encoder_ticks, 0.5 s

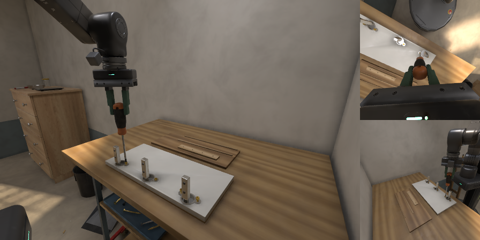R joints -35 21 99 0 60 168, 419 175 1007, 0 0 -100, -73 68 0, 31. Torso joints 455. Base. Camera 248 -323 1120, 61 74 -28, 77 -64 -1
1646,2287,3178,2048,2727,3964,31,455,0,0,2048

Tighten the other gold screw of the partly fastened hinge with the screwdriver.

1646,2281,3173,2048,2738,3810,23,455,0,0,2048
